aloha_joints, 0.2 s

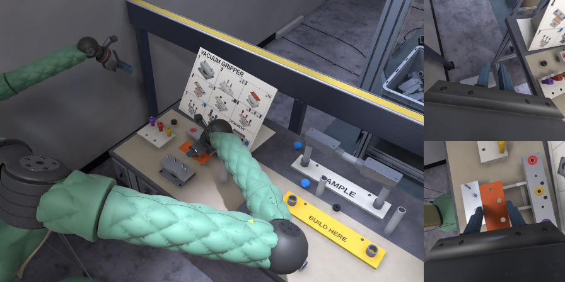R joints 58 68 -78 116 -88 50 -40, 654 -272 111, 11 55 -82, 98 -19 1, 51. L joints 39 41 -40 98 -123 58 -3, 898 220 158, 55 -45 -70, -62 -78 1, 19. Torso joints 746. Camera -143 -794 1153, 60 34 -72, 49 -87 0
[0.689, 0.717, -0.694, 1.718, -2.141, 1.020, -0.046, 0.18, 1.005, 1.187, -1.361, 2.029, -1.535, 0.872, -0.696, 0.46, 0.746]

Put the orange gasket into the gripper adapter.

[0.689, 0.717, -0.694, 1.719, -2.141, 1.020, -0.046, 0.18, 1.003, 1.188, -1.363, 2.037, -1.543, 0.869, -0.686, 0.37, 0.746]
